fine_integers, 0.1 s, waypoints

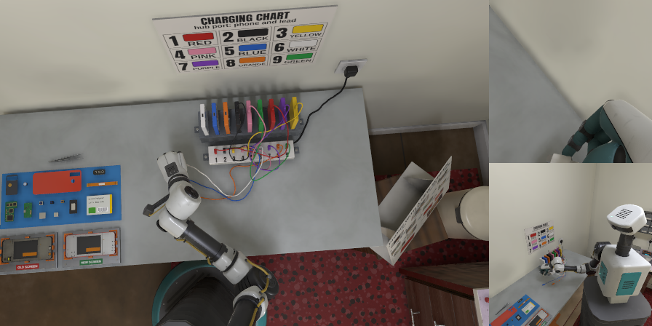R 469 -389 935, 18 -9 -98, 93 -29 20, 1, tips 15 36 124, 16 58 125, 7 45 63, -10 43 56, -22 41 51. Base. Camera 165 -430 2091, 13 -11 -99, -70 -71 -1
46911,-38946,93490,23832,17426,1392,84,1530,3551,12418,1587,5782,12514,674,4489,6283,-997,4316,5575,-2175,4136,5131,0,0,0

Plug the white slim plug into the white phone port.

47141,-42966,100019,23343,13766,-3072,36,1824,5569,11711,1984,3778,11712,671,4487,6269,-1010,4346,5548,-2110,4061,5147,25,16,3
